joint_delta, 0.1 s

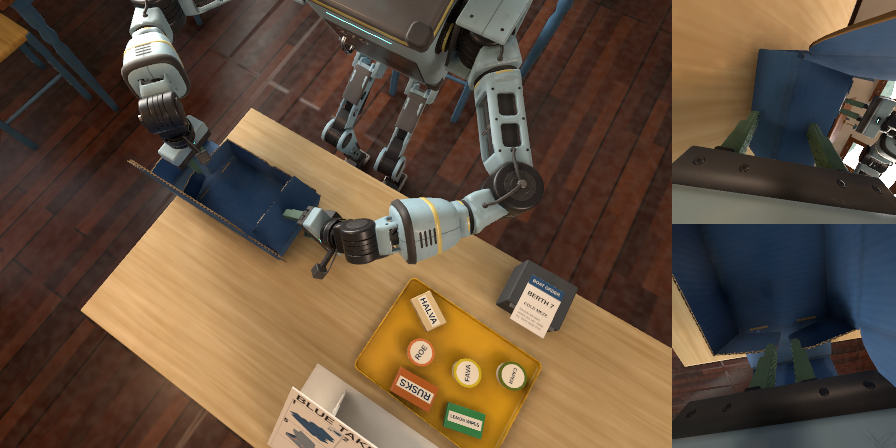R joints 119 35 -85 86 88 -93 -42, 583 -199 83, 1 1 -100, 100 4 1, 21. L joints 110 41 -83 86 121 -57 33, 583 98 87, 2 -76 -65, 0 -65 76, 68. Torso joints 346. Base. Camera 776 349 946, -26 -20 -94, -54 84 -2

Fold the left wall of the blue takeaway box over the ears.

R495499497496499504497501 L548452462497441485583501 B500500500
